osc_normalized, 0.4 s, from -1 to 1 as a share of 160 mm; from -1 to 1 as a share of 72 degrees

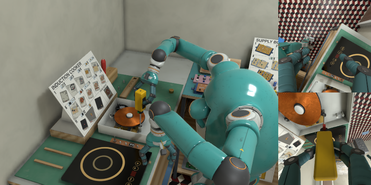R 426 -74 215, 34 55 -76, -86 52 -1, 35, tips 0 -26 145, 12 26 146, -12 26 146. L 340 292 198, -1 0 -100, 98 18 -1, 78, tips 0 48 146, 12 -47 147, -12 -47 147. Base. Camera 366 1004 976, 5 -83 -55, -100 -7 1

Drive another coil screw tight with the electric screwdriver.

[-0.001, -0.002, 0.001, 0.000, 0.000, 0.000, 0.68, 0.000, 0.000, 0.000, 0.000, 0.000, 0.000, 0.000, 0.000, 0.000, 0.000, 0.000, 0.000, 0.000, 0.000, 0.000, -0.24, 0.000, 0.000, 0.000, 0.000, 0.000, 0.000, 0.000, 0.000, 0.000, 0.000, 0.000, 0.000]
